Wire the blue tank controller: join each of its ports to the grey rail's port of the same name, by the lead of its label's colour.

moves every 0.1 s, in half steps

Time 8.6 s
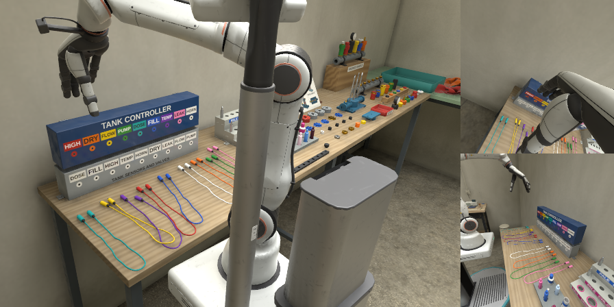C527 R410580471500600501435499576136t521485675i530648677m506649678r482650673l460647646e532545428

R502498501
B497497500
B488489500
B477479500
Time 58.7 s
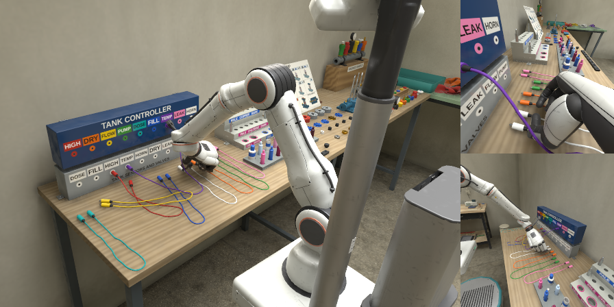C527 R474680567468586541579500562006t524547654i525587657m509562606r486557593l469555585e528563461

R489522513500508500500t500499500
R493520506
R497516501
R499508502
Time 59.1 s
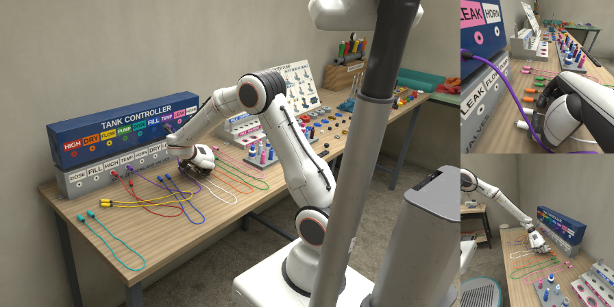C527 R472684569470586542581500559007t524546654i525587657m509562606r486557593l469555585e525567464

R498504506
R495504509
R492504510t500499501
R491504512
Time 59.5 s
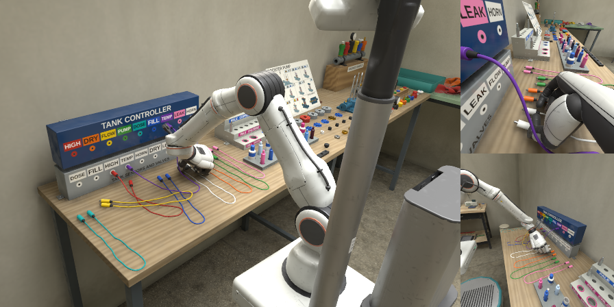C527 R471685570469586542581500559007t525546654i525587657m509562606r486557593l469555585e524568465

R491506512
Rt499499501
R499504502
hold
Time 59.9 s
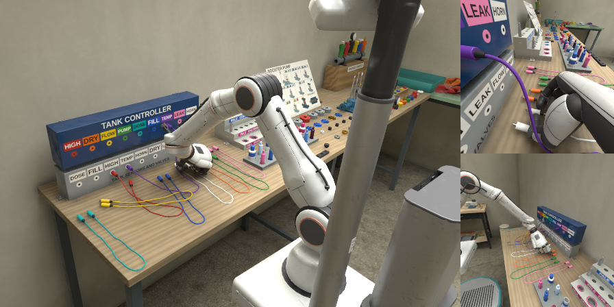C527 R469685572469586542581500559007t525546654i525587656m509562606r486557593l469555585e523569466

hold
Rt500502501i500498500
Rt500504500i500495500
Rt500504500
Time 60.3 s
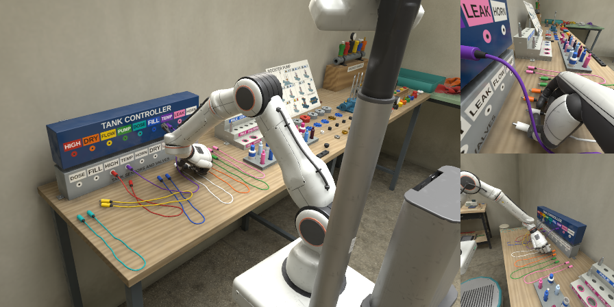C527 R469685572469586542581500559004t525548654i525585656m509562606r486557593l469555585e523569466

Rt500504500i501495500
Ri500495500
Rt499498500i500499500
Rt500504498i501495498m500500498r500500498l501500498
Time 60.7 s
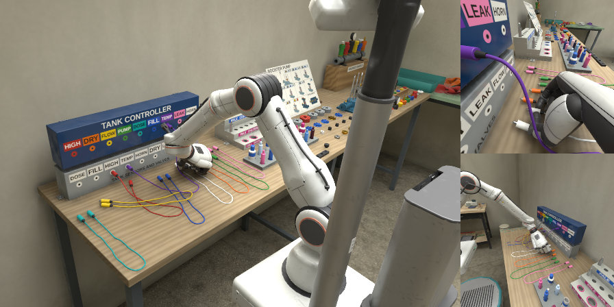C527 R469685572470586542581500559000t525551654i526581657m509562606r486557593l469555585e523569466

Rt501510496i502490495m500499495r500500496l501501496
Rt501513494i502487493r500500496
Rm500500495r500500496l501501496
Rm500500495r500500496l501501497
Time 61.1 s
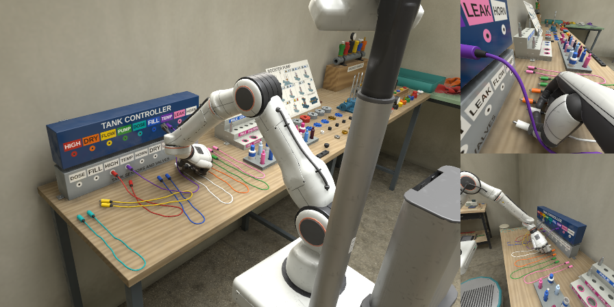C527 R469686572470586542581500559000t525552654i526580656m509561600r486557589l470556580e523569466

Rr500501496l501501497
Rm500500496r500501496l500501497
Rm500500496r499501496l500501497
R503500499m500500496r499501496l500501497
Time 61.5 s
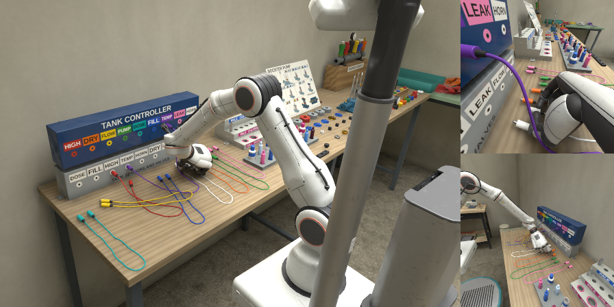C527 R469686572470586542581500559000t525552654i526580656m510562594r486558584l470558576e523569466

R503492497m500501496r499501497l500501497
R506482496
R508470497500498500500t500511495i502490495m500501498r500502498l500501498
R511464500500496500500t500507498i501493498m500502498
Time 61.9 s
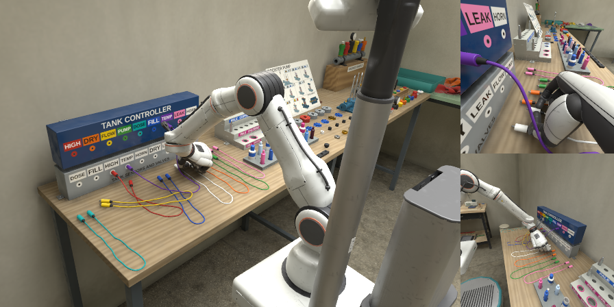C527 R470682571469586542581500559000t525552654i526580656m510563590r486559580l469559573e524567465

R519456505500494500500t500505498i501495498
R526452510500494500500i501494498r499501499
R532446516500492500500t500506497
R536444524500492500500t500508497i501492497
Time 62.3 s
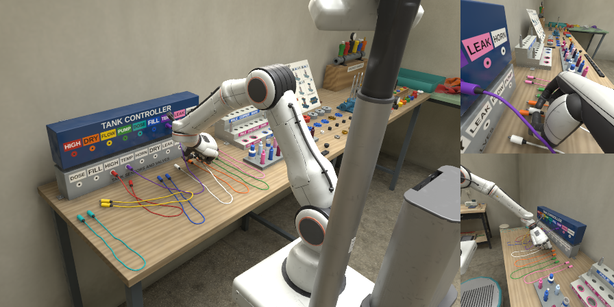C527 R475673574468586540577500563000t525552654i526580657m510564589r485561579l469560572e531562462

R539436532500492500500t500506498i501494497
R536428535500492500500r500501500
R530420539500492500500
R526414544500492500500
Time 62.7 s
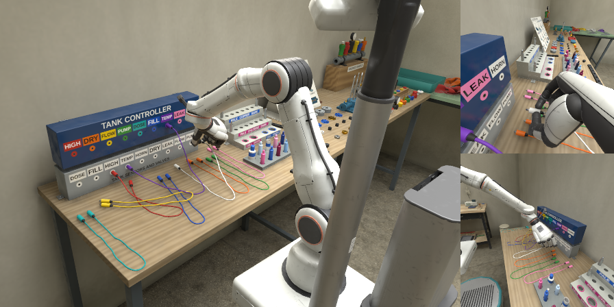C527 R482657581465586538573500568000t524552655i526580657m510564589r485561579l469560572e539557460

R516420549500492500500
R502434550502494501500
R485464546502494501500
R472486541502494501500
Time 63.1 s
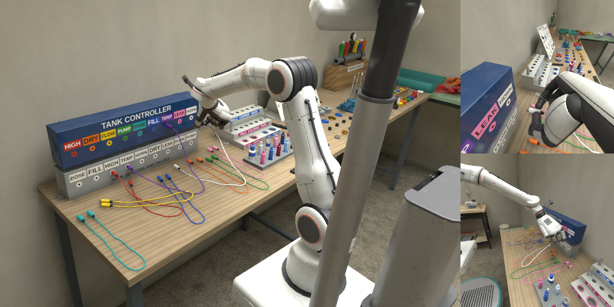C527 R482644592463586536569500572000t524552655i526580657m510564589r486561579l469560572e541557462

R471500532t501507497i502493497
R477502521t501509496i502492496
R488500510t501507497i501493497
Ri500494497
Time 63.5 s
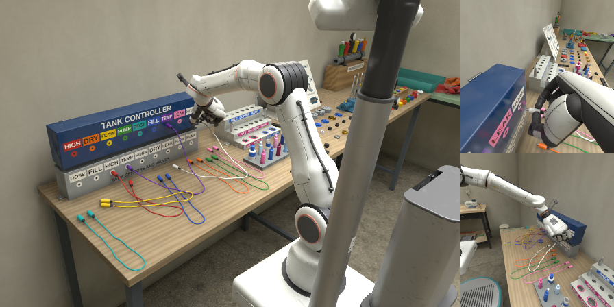C527 R477645597463586535568500573000t525552655i526580657m510564589r486561579l469560572e538561466

hold
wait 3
R501498498
hold
hold
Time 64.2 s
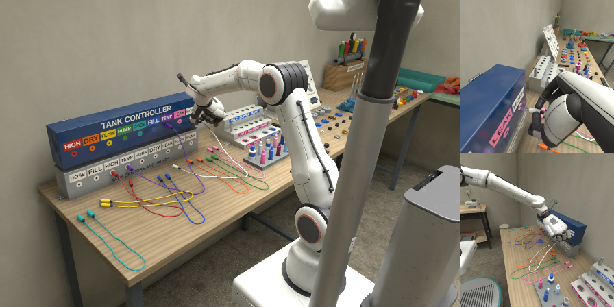C527 R477644597462585536568500573000t525552655i526580657m510564589r486561579l469560572e538561466

R501498498
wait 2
R495500507500502500500t501509496i502491495m500499501
R488500515t501511495i502489494
R485500516499502502500t501512495
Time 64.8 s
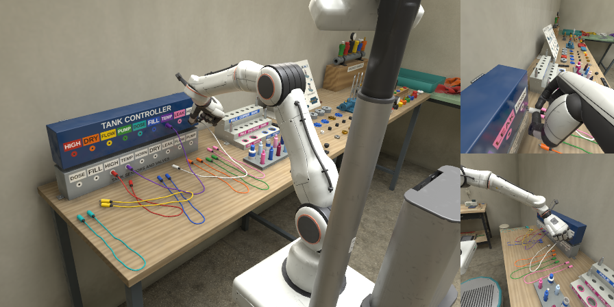C527 R476645599463586536569500572000t525552655i526580657m510564589r486561579l469560572e536563468

R487496512i502489494
R486494508t501513494i502488494m500501499
R485492507t501512494i502489494
R482492508t502514493i503486493
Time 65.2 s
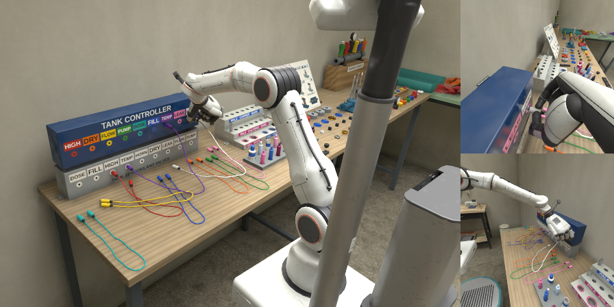C527 R473644601463585536570501572000t524553654i526580657m510564589r486561579l469560572e534565470

R481496510t502516492i503484491
R484498509t505518491i504481489
Rt506520490i505479488
Rt506522488i505477486
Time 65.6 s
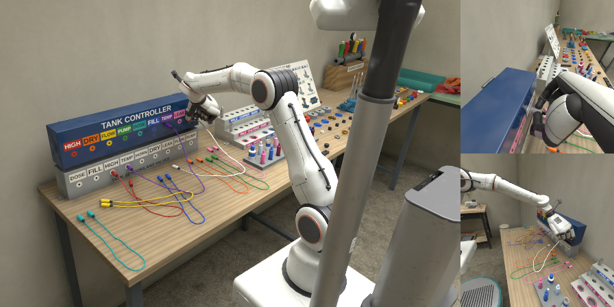C527 R471644602462585536570501571000t522553654i526580657m510564589r486561579l469560572e533566471

Rt506523487i505476484
hold
Rt506522488i505478486
R494496498t505518491i503481489m500500499r500501499l500500499
R497496497t505513494i503485492r500501498
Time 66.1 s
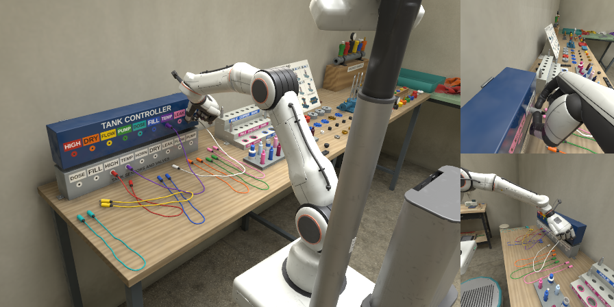C527 R472644602462585536570501571000t523553654i529580657m510564588r486562579l468560572e533566471

R498496495t504509496i501489494m500500499
R498496493t503506497i498492495
Rt503504498i500493496
Rt502503499i500494497m500500501r500500501l501500501
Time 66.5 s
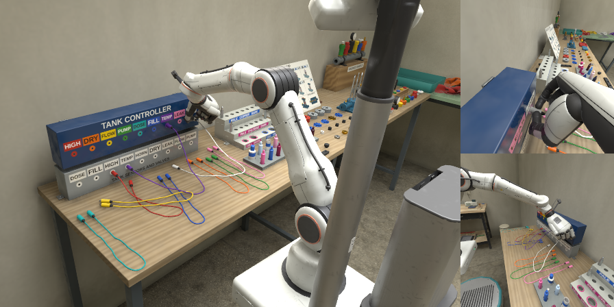C527 R471644602462585536570500572000t524553654i526581657m510564588r486562578l468560571e534566471

Rt502502499i501495497m500499502
R501498496i501495498m500499503r500499503l501499502
Rt501501500i501497499r500499502
Rt500501500i500499500m500500499r500500499l501500500
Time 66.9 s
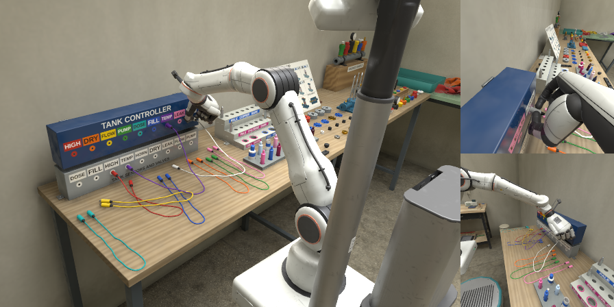C527 R471644602462585536569500572000t525553654i526581658m510563590r486561581l469559573e534566471

Rt499500500i499500500m500501498r500501498l500501499
Rt499499500i499501500
Rt500498500i500502500
Rt500497500i500502499
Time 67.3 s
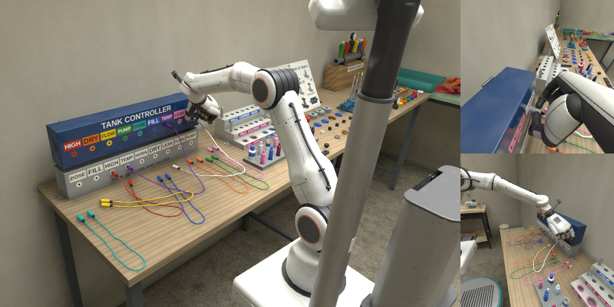C527 R471644602462585536569500572001t525551655i525583658m510564588r486562579l468560572e534565470

Rt500496500i500504499
hold
Rm500499503r500499502l500499502
Rm500498509r500497505l501498503
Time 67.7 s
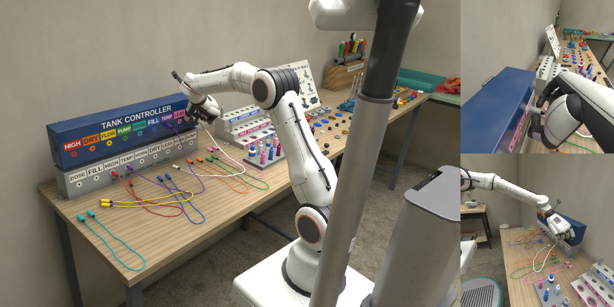C527 R471644602462585536569500572006t525548655i525587657m510564590r486561580l468559573e534565470

Ri500499500m499497510r500497509l501497508
Rm499499510r499499506l501499504
R503496497m499500507r500499503l501498507
R508486490m500500503r500500503l501499505
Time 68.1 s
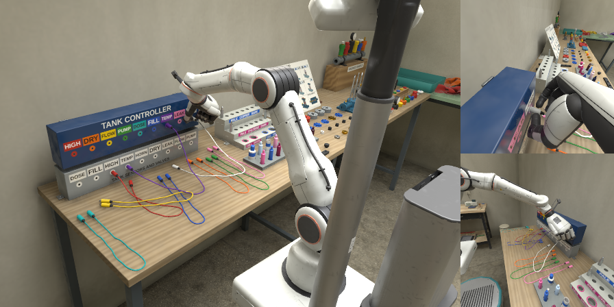C527 R472644601462585536569500572005t525548655i525586657m509561603r486558588l469556581e534565470

R516478480m500500503l501498504
R526476465r500500503l501500502
R535482451501500498500r500500503
R544492435503500497500m500501501
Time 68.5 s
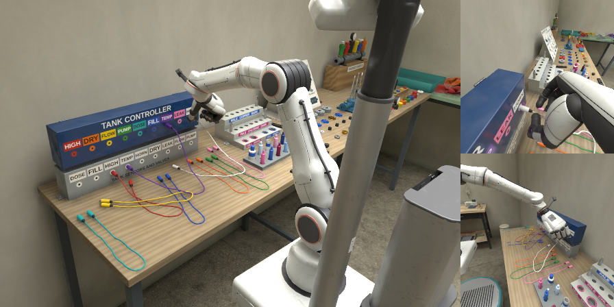C527 R478639593463585537569499572005t525548655i525586657m509561604r486558592l470556584e539559464

R546508423504500495500r500499502l500500501
R539532419505498493500
R530554421505498493500
R520576431505500493500
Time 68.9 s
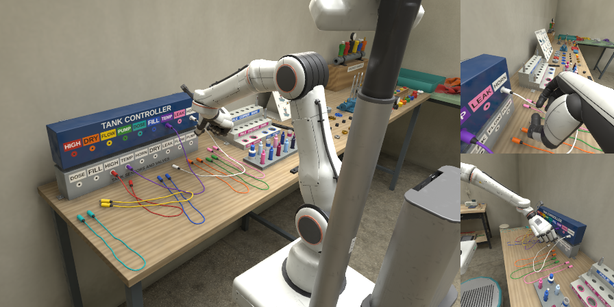C527 R486648576466585541569493572005t525548655i525586657m509562605r486557594l470555585e545552452

R508586445505500493500
R493594467503500493500
R480590490504500495500
R474576507504500495500
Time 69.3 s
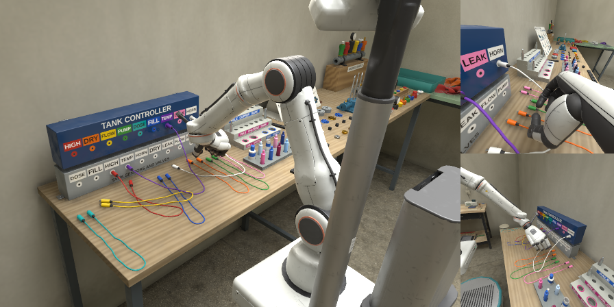C527 R483668571469585543568488572005t525548655i525586657m509562605r486557594l470555585e539555455

R473564515504498495500
R477546517503498497500
R484534513503500499500
R492516505
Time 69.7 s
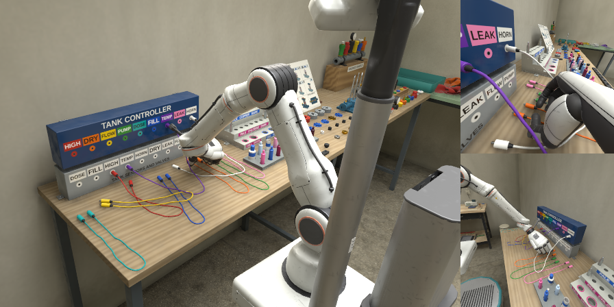C527 R478678575471585545567484572005t525548655i525586657m509562605r486557594l470555585e531562463

hold
R503496499
hold
hold
hold
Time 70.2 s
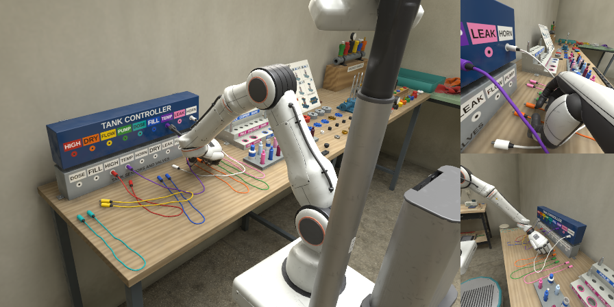C527 R478678575471584545567484572005t525548655i525586657m509562605r486557594l470555585e530563463

R489502511
R477506521
R471512525
R474514522
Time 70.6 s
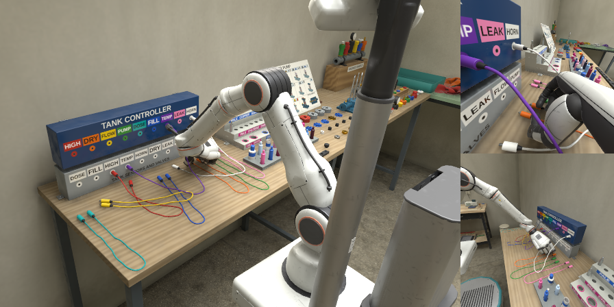C527 R474679579471585545567484572005t525548655i525586657m509562605r486557594l470555585e527566466

R481518516
R488522510500500500500
R493520506
R499514502
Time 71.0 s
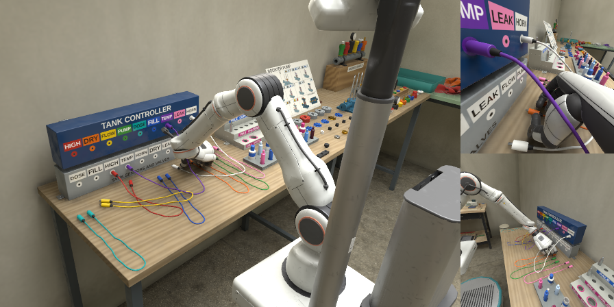C527 R471684582472585545567484572005t525548655i525586657m509562605r486557594l470555585e524571469

R503506499
hold
Ri500500499
Rt499499500
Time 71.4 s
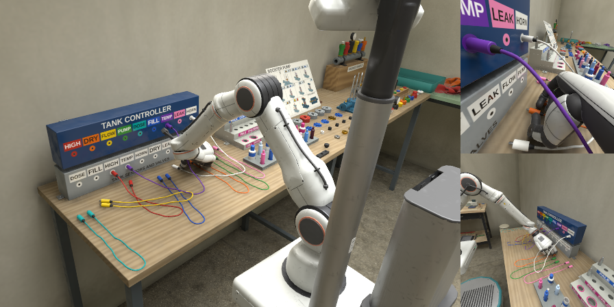C527 R470685582471585545567484572004t525548654i525586657m509562605r486557594l470555585e524571470

Ri499500500
Rt498499501
Rt499501501i500498500
Rt499504501i500495500
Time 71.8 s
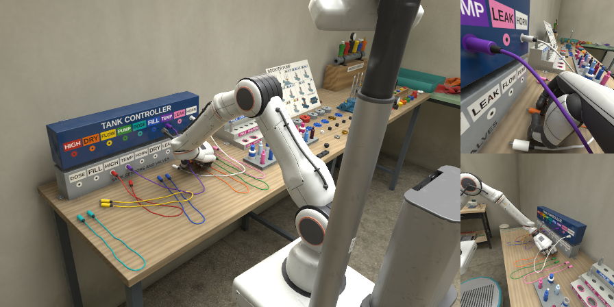C527 R470685582471585545567484572004t525548654i525586656m509562605r486557594l470555585e524571470

hold
Rt499504500i500495500
Ri501495500
Rt499498500i500498500
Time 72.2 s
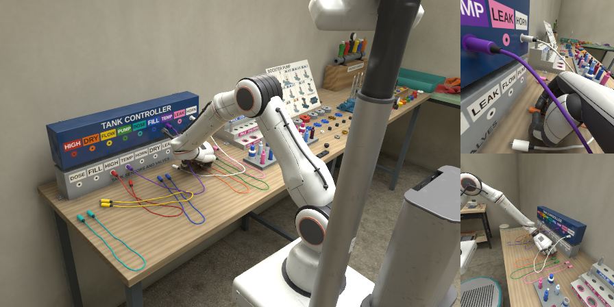C527 R471684582471584545567484572000t525552655i526581657m509562605r486557594l470555585e524571470

Rt500501499i500498499m500500499r500500499l501500499
Rt500503498i500497498m500500496r500500496l501501497
Rm500500495l501500496
Rt501504498i501497498m500500496r500500496l500500496
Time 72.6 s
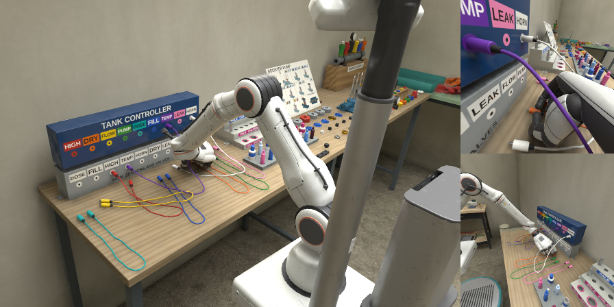C527 R470684582472584545567484572000t524552654i526580656m509562601r486557590l470556582e524571470

Rt501505498i501496498m500500496r500501496l500500497
Ri501495498m500500496l500501497
Rt500506498m500500496r500501497l501501497
R505498498i501494497m500501496r499501497l500501497
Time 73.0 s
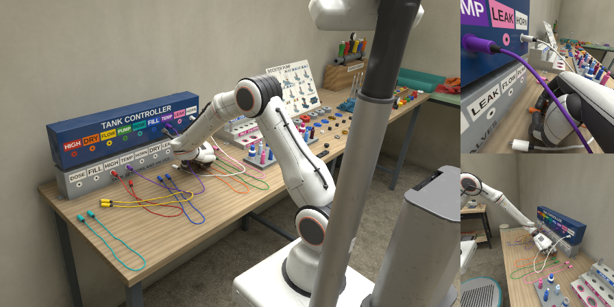C527 R471685582472584545567484572000t525552654i526580656m509562596r486558586l470557578e524571470

R509492493t501507497m500501497r499501497l500501497
R517486489t501508497i501493497m500501497r499501497
R521482484t500505498i500495498m500501497r500501497l500501497
R529486481t500504498i500496498r500501497l500501498
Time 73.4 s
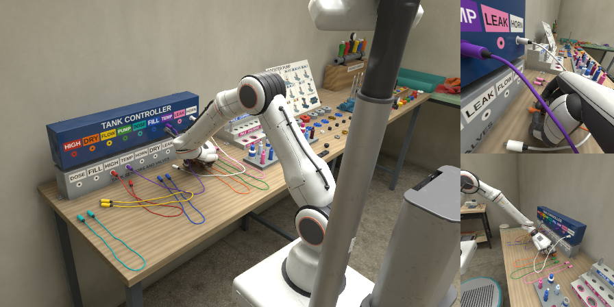C527 R473682580471585545567484572000t525552655i526580657m509564592r486559582l469558575e526568468

R534492477r500502498
R538496474
R538500472t501505498i501495498m500500499
R535504475t501504498i501496498
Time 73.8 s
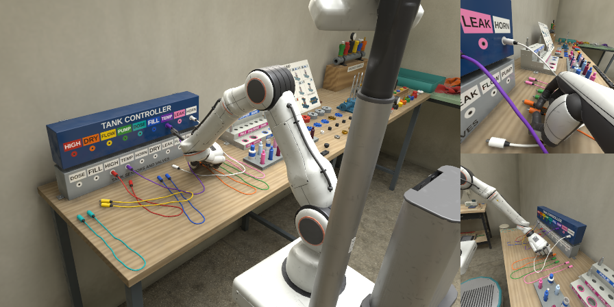C527 R481682574471584545567484572000t525552655i526580657m509564591r486561580l469559573e530563464

R529506479
R523508485
R515510489
R508508495
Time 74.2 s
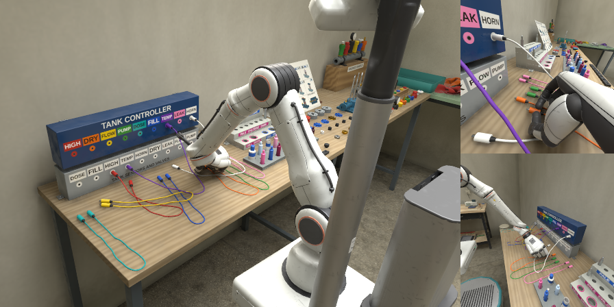C527 R486684571471584545567484572000t525552655i526580657m509564590r486561580l469559573e532562463

hold
hold
hold
Rt500502499i500498499
Rt500501500i500499500
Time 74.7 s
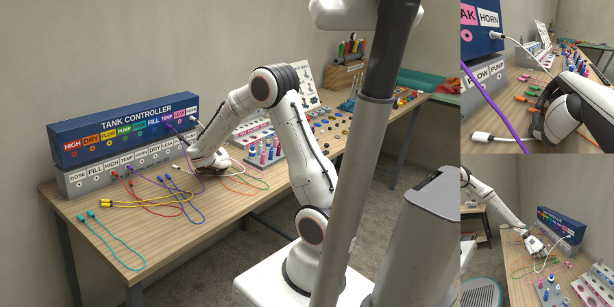C527 R486684570471585545567484572000t525552655i526580657m509564590r486561580l469559573e532562463

Rt500499500i500501500
Rt500498500i500502500
Rt500497500i500503500
Rt500496500i499504500m500500502r500499501l500499501
